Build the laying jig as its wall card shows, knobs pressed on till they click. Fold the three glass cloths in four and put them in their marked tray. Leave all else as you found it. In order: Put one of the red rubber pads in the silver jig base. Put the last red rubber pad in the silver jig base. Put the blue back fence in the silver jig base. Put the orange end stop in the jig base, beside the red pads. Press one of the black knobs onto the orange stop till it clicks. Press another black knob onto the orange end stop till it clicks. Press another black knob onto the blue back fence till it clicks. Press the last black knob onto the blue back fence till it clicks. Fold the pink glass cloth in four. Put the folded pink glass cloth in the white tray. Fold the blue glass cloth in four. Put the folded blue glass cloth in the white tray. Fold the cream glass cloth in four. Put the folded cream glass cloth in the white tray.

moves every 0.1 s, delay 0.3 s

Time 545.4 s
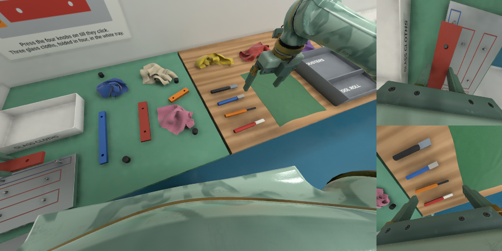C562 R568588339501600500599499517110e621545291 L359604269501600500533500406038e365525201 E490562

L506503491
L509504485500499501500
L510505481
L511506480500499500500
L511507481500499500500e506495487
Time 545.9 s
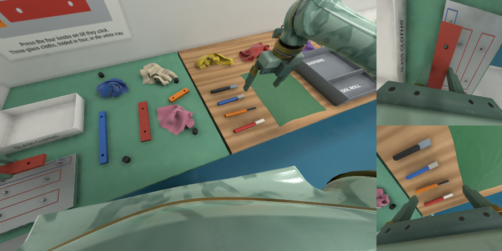C562 R568588339501600500599499517110e621545291 L360605267500600500533500406038e366524200 E490562

L508511485
L505515489
L503515493
L502512496
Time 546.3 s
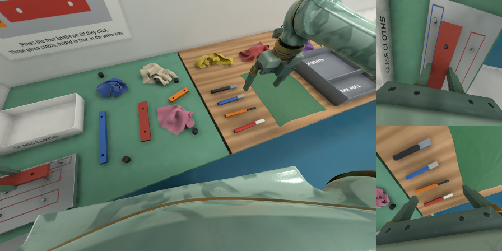C562 R568588339501600500599499517110e620545291 L365608259499600500535500406038e368520195 E490562

L500506498
hold
L500500500
hold
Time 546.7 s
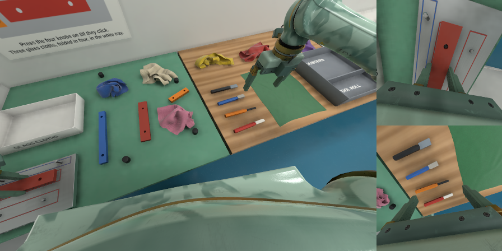C562 R568588339501600500599499517110e621545291 L366614256500600500535500406038e368521194 E490562

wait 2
L500500501
hold
L500500501
hold
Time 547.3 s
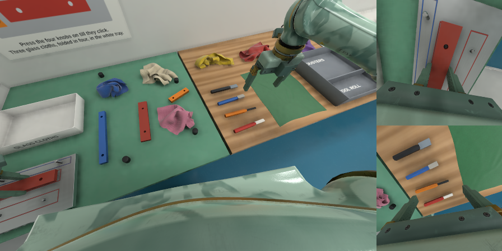C562 R568588339501600500599499517110e621545291 L365614256499600500535500406038e368521195 E490562

L500500500
hold
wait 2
L500500500
L500501500
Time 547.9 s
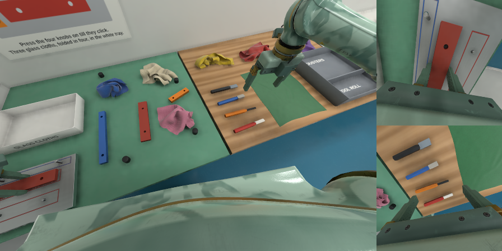C562 R568588339501600500599499517110e621545291 L365614257499600500535500406038e368521195 E490562

hold
L500501499
L499502499
L499503500
L499502500
L500499499
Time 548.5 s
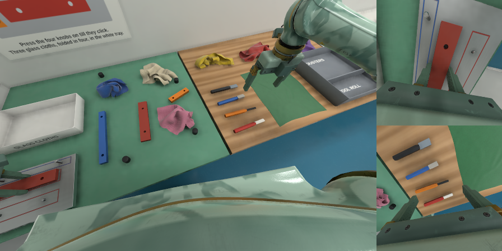C562 R568588339501600500599499517110e620545291 L365615257500600500535500406038e368521195 E490562

L500498499
hold
hold
hold
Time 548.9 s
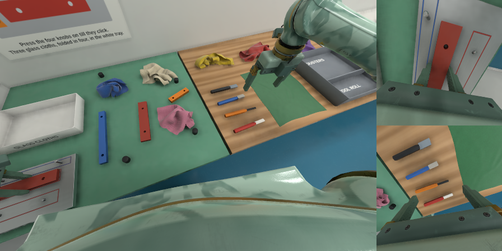C562 R568588339501600500599499517110e620545291 L365615257500600500535500406038e368522196 E490562

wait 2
L499500500
L500501500
hold
L500502500
L500502500
L500502499
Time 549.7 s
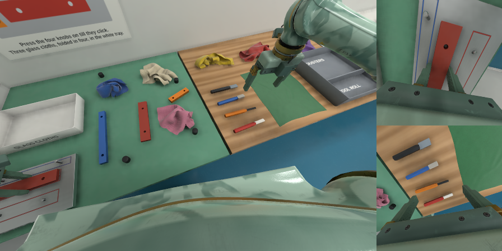C562 R568588339501600500599499517110e620545291 L365616257499600500535500406038e368522196 E490562

L500501499
L500501500
L500502500
L500503500
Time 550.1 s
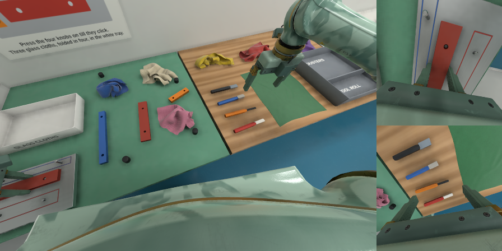C562 R568588339501600500599499517110e621545291 L365616257500600500535500406038e367522196 E490562

L500500500
hold
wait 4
L500500500500500500516
hold
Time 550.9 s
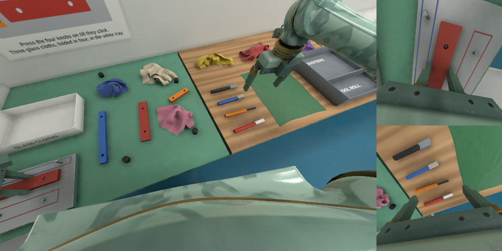C562 R568588339501600500599499517110e620545291 L365616257500600500535500406038e367522196 E490562

hold
L500499499500500501500
hold
hold
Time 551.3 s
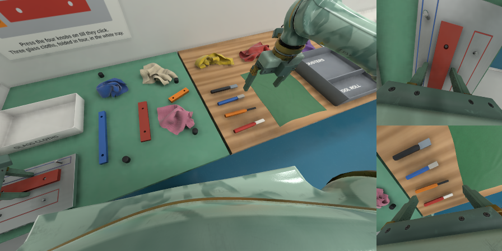C562 R568588339501600500599499517110e620545291 L365617257500600500535500406054e367522196 E490562

L500499500
L500495500
L500490500
L500484499
L500482500
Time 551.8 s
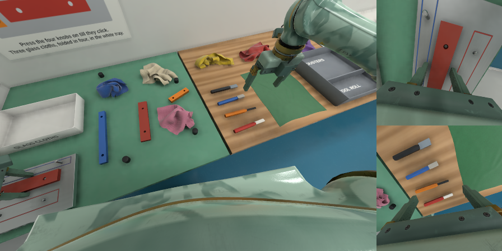C562 R568588339501600500599499517110e621545291 L365616257499600500535500406054e367522196 E490562

L501484500
L500489500
L500495500
hold
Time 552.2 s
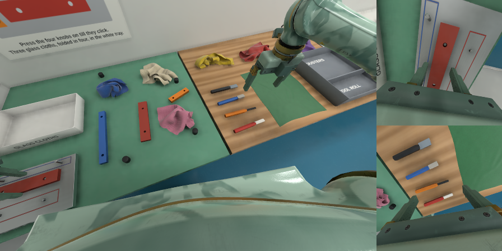C562 R568588339501600500599499517110e620545291 L365611257499600500535500406054e369520194 E490562

hold
L506493504500497500512
L512487510500493499500
L520482517500490499500
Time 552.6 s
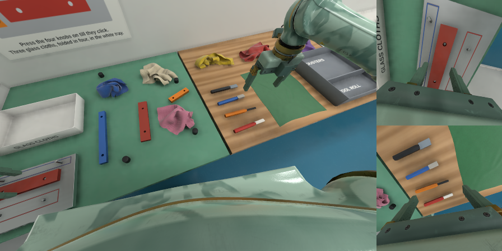C562 R568588339501600500599499517110e620545291 L365608257499600500535500406054e369519193 E490562

L527481522500487499500
L532487525500484500500
L534494526500483500500
L535498528500483500500
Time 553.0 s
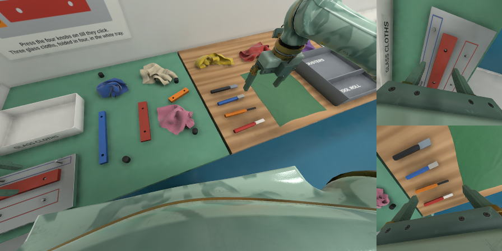C562 R568588339501600500599499517110e620545291 L370603261500600500543500410066e368519195 E490562

L536500528500482499500
L535500527500482499500
L536500528500482500500
L535500528500482500500
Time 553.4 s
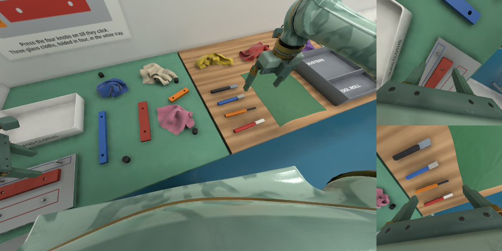C562 R568588339501600500599499517110e620545291 L384599272500600500563500422066e364525206 E490562

L536500529500482500500e502533546
L535499528500482500500
L535499527500483500500
L536500527500482500500
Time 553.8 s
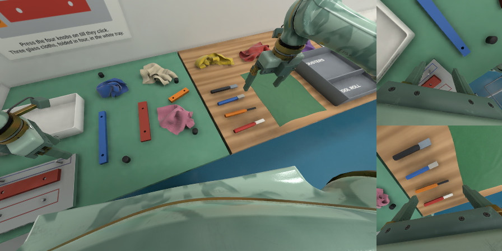C562 R568588339501600500599499517110e620545291 L399600284500600500581500441066e362541222 E490562

L536500528500482500500
L536499528501482500500
L536499528501482500500
L536499527500482500500
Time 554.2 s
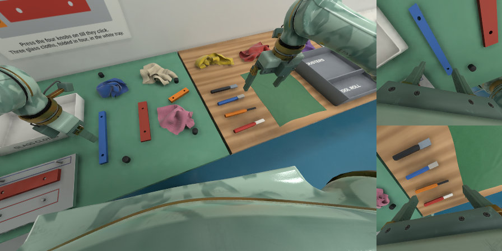C562 R568588339501600500599499517110e620545291 L414600296500600499593499464066e366550242 E490562

L535501527500483500500
L533506526501483500500
L531512525501485499500e526511528
L529520524501487499500e527517523
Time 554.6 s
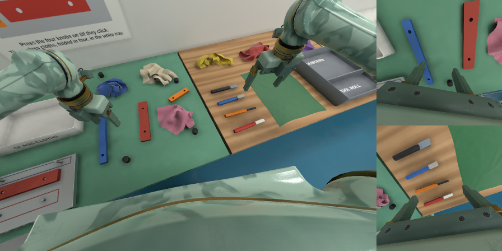C562 R568588339501600500599499517110e620545291 L429600308500600499599500489066e375553262 E490562

L526526522500489499500e526520518
L519525517501491500500
L513519512501494500500
L506511506
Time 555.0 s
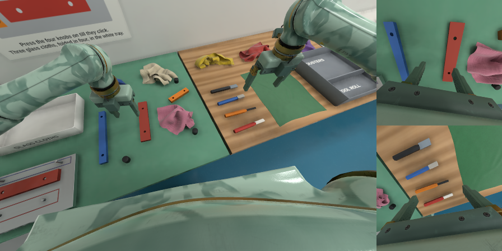C562 R568588339501600500599499517110e620545291 L441603318500600499600500509066e386557275 E490562

L502504501501499499500
hold
hold
L500502499
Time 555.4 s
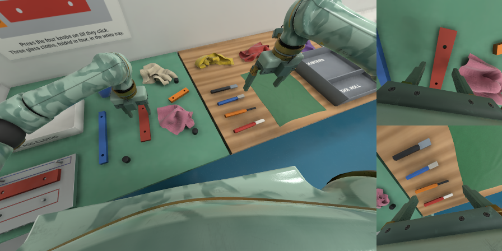C562 R568588339501600500599499517110e620545291 L449613324499600499598501521066e393562279 E490562

L501505499500499500500
L502509498500498500500
L503511497500497500500
L503512497
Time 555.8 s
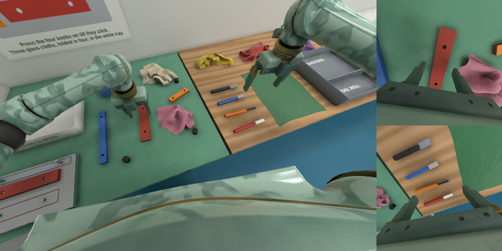C562 R568588339501600500599499517110e620545291 L449613324500600500598500521066e393563279 E490562

L502512499
L501511499
L501507500
L500503500500499500500
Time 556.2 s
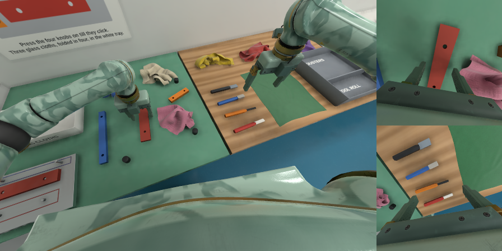C562 R568588339501600500599499517110e620545291 L450618324500600500597500524066e394565278 E490562

hold
hold
L500500499
L500500499500500500492
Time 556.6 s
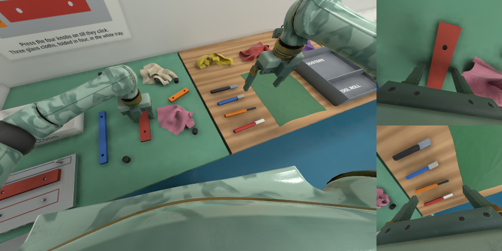C562 R568588339501600500599499517110e620545291 L451621324500600500597500524066e394567277 E490562

hold
L500499500500500500492
hold
L500499500500500500492
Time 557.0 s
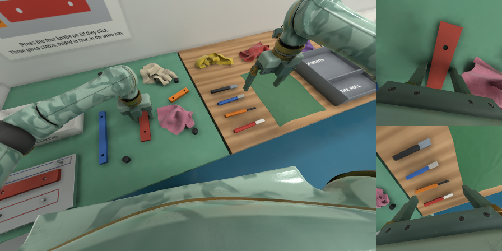C562 R568588339501600500599499517110e620545291 L450621323500600500597500525058e394567277 E490562

hold
L500500499501500500492
hold
L500500499500500500500
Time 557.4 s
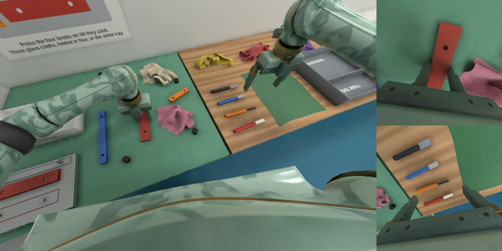C562 R568588339501600500599499517110e620545291 L450621323500600500597500525042e394567277 E490562

L500500499500500500492
hold
hold
hold
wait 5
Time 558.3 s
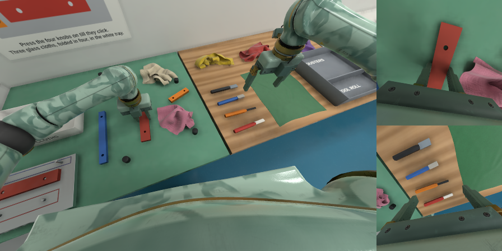C562 R568588339501600500599499517110e620545291 L450621323500600500597500525038e394567277 E490562

L500490500
L500479500
L500466499
L498460497500501500500
L492462493500503500500e490478501
L486470488499506500500
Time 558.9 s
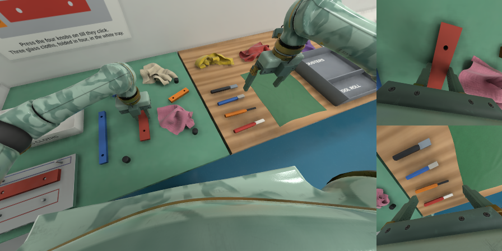C562 R568588339501600500599499517110e620545291 L450617323500600500597500525038e394565278 E490562

L478481481499511500500
L471489475499515500500
L466496471500517500500
L464498470500518501500
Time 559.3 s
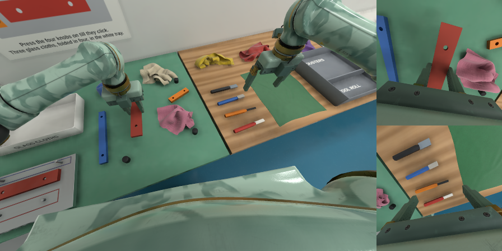C562 R568588339501600500599499517110e620545291 L447603321500600501598499521038e389556278 E490562

L463500469499518501500
L463500468499518500500e475499456
L463500468500518500500
L463500469500518501500
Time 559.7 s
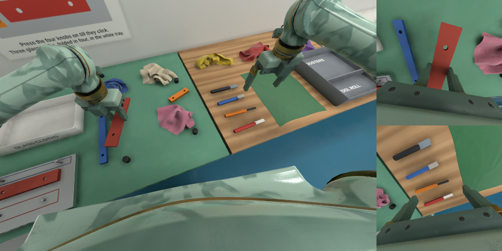C562 R568588339501600500599499517110e621545291 L434600310501600501600500497038e377554265 E490562

L464500469499518501500
L464500469499518500500
L463499469500518500500
L463499469500518500500
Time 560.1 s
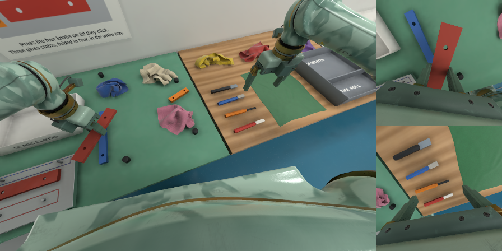C562 R568588339501600500599499517110e621545291 L419600297500600501596500471038e367552246 E490562

L464499469500517500500
L465499469500517501500
L466499469500518501500
L467500467499518500500
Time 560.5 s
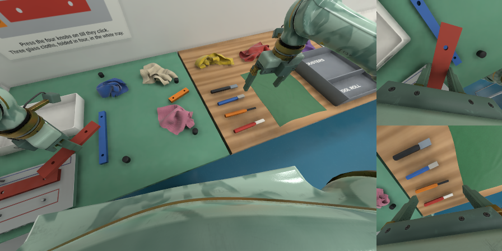C562 R568588339501600500599499517110e621545291 L404600284501600500585500447038e362542224 E490562

L469501465500517500500
L472501463500516500500
L475501460500516500500e519475463
L477502459500516500500e521481464
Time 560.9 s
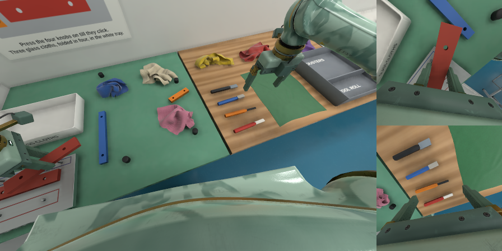C562 R568588339501600500599499517110e621545291 L389600271500600500569500428038e364525206 E490562

L479503459500516500500e522484466
L481506461500515501500e521488470
L485516470500511501500
L491525481500506500500
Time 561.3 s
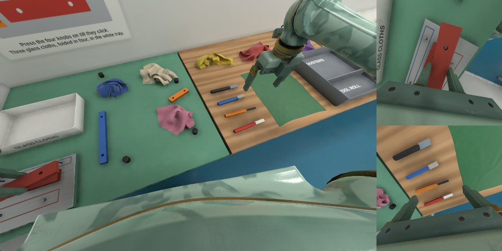C562 R568588339501600500599499517110e620545291 L378601255501600500550500414038e372514190 E490562

L495528491499503500500
L498523497
L500513499
hold
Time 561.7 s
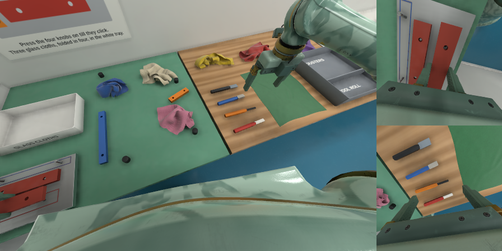C562 R568588339501600500599499517110e620545291 L372607242501600500536500407038e377512182 E490562

hold
hold
L501500500
hold
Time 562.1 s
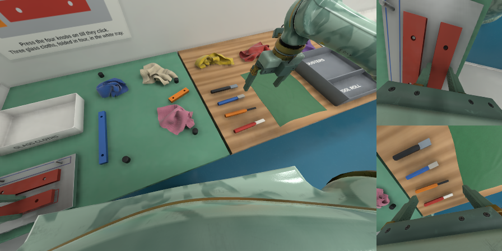C562 R568588339501600500599499517110e621545291 L371614241500600500535499406038e375514185 E490562

L502500499
hold
L501500499
hold
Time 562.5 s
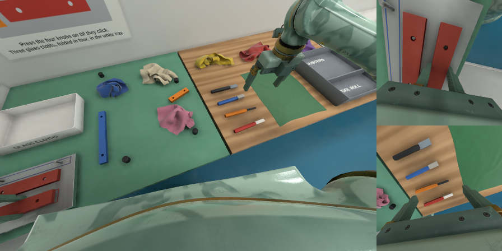C562 R568588339501600500599499517110e621545291 L371614241500600500535500406038e375514185 E490562

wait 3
L500501499
L500502499
L501503499
hold
L500499499
L500499499
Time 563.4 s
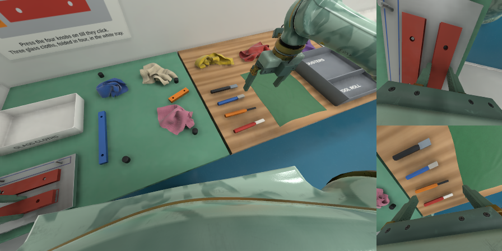C562 R568588339501600500599499517110e620545291 L371615241500600500535500406038e375514185 E490562

hold
hold
hold
hold
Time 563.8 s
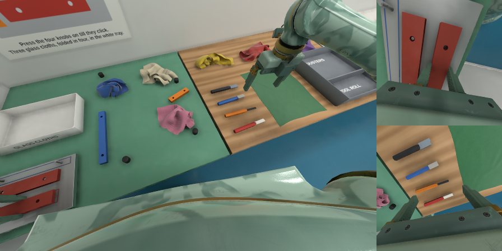C562 R568588339501600500599499517110e621545291 L372614241500600500534500406038e375514185 E490562

hold
L501500499
L501501500
hold
L501502499
L500502499
L500502499
L500502499
hold
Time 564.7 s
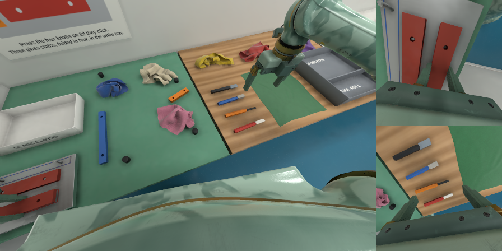C562 R568588339501600500599499517110e621545291 L372615241500600500535500406038e375514185 E490562

L500501499
L500501499
L500502499
hold
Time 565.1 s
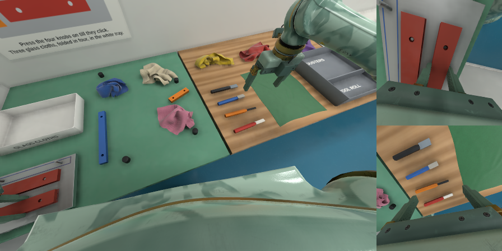C562 R568588339501600500599499517110e621545291 L372616241500600500535500406038e374515185 E490562

L500501499
L500501499
L500502499
L500503499
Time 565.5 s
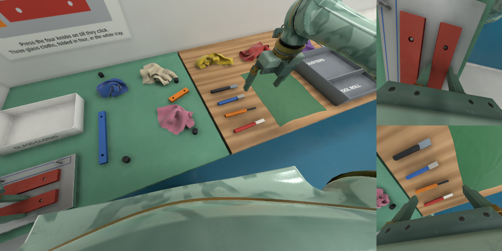C562 R568588339501600500599499517110e621545291 L372616241500600500535500406038e374515186 E490562

hold
L500500499
hold
hold
hold
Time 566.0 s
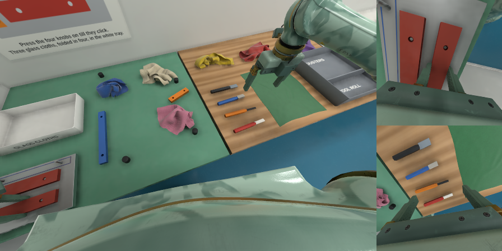C562 R568588339501600500599499517110e620545291 L371617241500600500535500406038e374515186 E490562

hold
hold
L500500499500500499512
hold
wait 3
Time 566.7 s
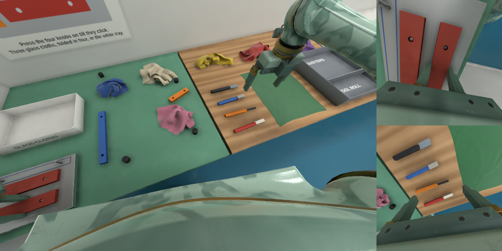C562 R568588339501600500599499517110e620545291 L372617241500600500535500406044e374515186 E490562

hold
L501497500
L501493500
L500488499
L500483499
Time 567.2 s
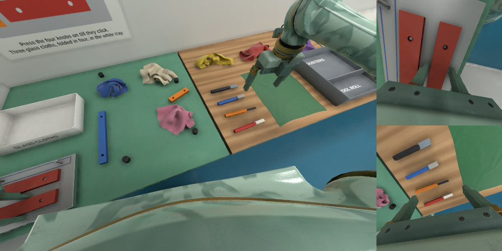C562 R568588339501600500599499517110e621545291 L372617241501600500535499406050e374515186 E490562

L500483500
L500486500
L500491500
hold
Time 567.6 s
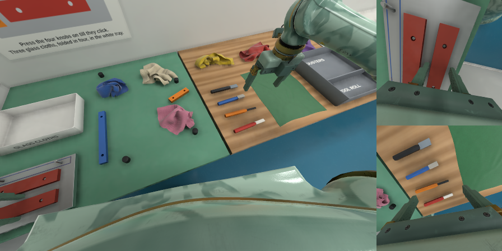C562 R568588339501600500599499517110e621545291 L372612241500600500535500406050e376512184 E490562

hold
hold
L502495504500497500500
L505490509500493501500
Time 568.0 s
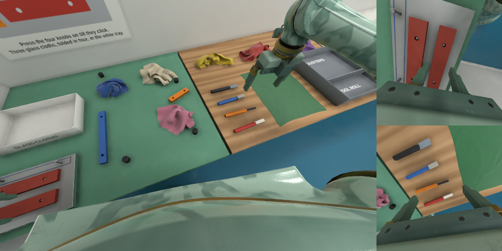C562 R568588339501600500599499517110e620545291 L372608241500600500535500406050e377510183 E490562

L509486516500488501500
L512484521500484500500e494501509
L514488523500482500500e491504512
L516493524500482500500
